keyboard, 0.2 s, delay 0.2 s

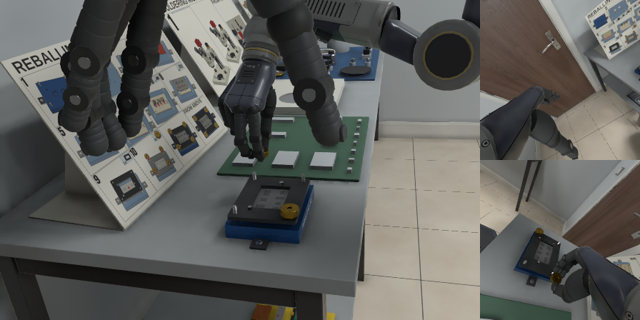R 2 311 728, 1 100 0, -48 0 -88, 15, tips 15 30 124, 25 62 126, 6 60 125, -10 43 56, -22 42 51. L -20 88 247, 0 100 0, 96 0 -29, 96, tips 15 12 123, 21 -106 124, 4 -106 125, -13 -107 122, -28 -104 102. Base. Camera 390, -4 41 91, 100 9 0

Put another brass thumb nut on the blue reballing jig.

R> a1 f2 s1 x15
